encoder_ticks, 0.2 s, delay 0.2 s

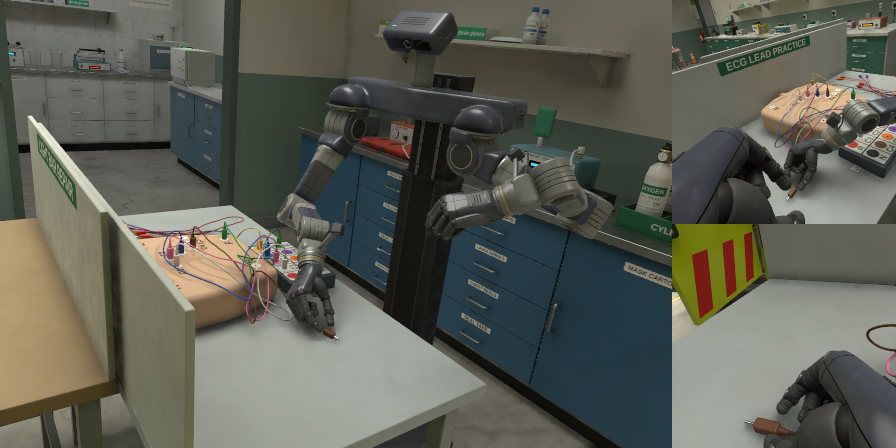R joints 2 35 -54 75 18 -42 70, 542 156 24, 1 70 -71, 100 -2 0, 11, tips 15 29 124, 15 65 125, 6 44 74, -10 40 66, -22 39 60. L joints 83 78 -67 84 128 -88 -28, 416 324 259, -18 -50 -85, -75 63 -21, 11, tips 15 -28 125, 15 -65 126, 7 -43 74, -10 -41 66, -21 -39 60. Torso joints 543. Base. Camera 1309 772 590, -74 -59 -33, -65 76 10
2072,2444,1432,2904,2254,1573,2850,11,15,29,124,15,65,125,6,44,74,-10,40,66,-22,39,60,2995,2938,1281,3000,3502,1045,1729,11,15,-28,125,15,-65,126,7,-43,74,-10,-41,66,-21,-39,60,543,0,0,2048

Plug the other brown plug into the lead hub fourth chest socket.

2047,2442,1437,2872,2235,1603,2865,10,14,29,124,15,65,125,6,44,74,-10,40,66,-21,39,59,2995,2939,1282,3000,3503,1045,1729,11,15,-29,125,15,-65,126,7,-43,74,-10,-41,66,-22,-39,60,543,0,0,2048
